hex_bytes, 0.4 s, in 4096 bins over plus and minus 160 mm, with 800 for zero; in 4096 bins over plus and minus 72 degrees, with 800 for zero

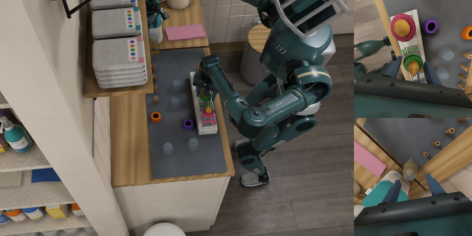R -100 1205 1199, 0 100 0, -40 0 -91, 66. L 140 1277 894, 0 100 -1, -94 0 35, 57. Base. Camera 2290, 1 85 52, 100 -1 0

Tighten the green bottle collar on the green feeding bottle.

8008008008008008006768008008008017FD4E8A85800800800
